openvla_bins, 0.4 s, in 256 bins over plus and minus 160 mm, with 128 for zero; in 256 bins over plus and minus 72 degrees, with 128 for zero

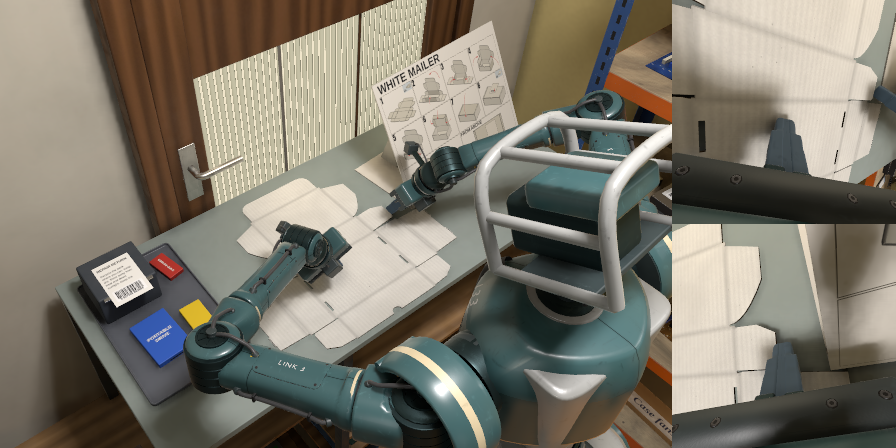R 131 -37 1487, -46 40 79, 71 -37 60, 0. L 0 85 1373, 29 23 93, 74 -66 -7, 0. Base. Camera 1059, 1 -70 -72

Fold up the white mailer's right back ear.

124 120 114 128 128 128 1 128 128 128 128 128 128 0 128 128 128
